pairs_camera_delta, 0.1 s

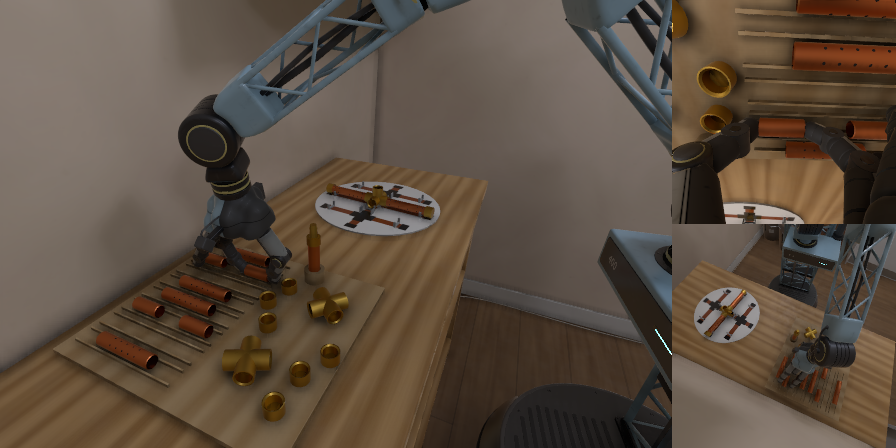R -151 83 704, 7 78 62, -90 -22 38, 47, tips 0 -39 176, 30 114 165, 0 31 178, -30 115 165. Base. Camera 437, 1 -88 -47

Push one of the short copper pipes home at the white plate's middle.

position x=+5 y=-23 z=+4 rotation rx=-0.8 ry=+4.7 rz=+3.1 grip=-15 thumb thumb_x=+0 thumb_y=+16 thumb_z=-4 index index_x=+0 index_y=-8 index_z=+5 middle middle_x=+0 middle_y=-21 middle_z=-7 ring ring_x=+0 ring_y=-8 ring_z=+5 | base forward=+0 left=+0 turn_left=+0.0
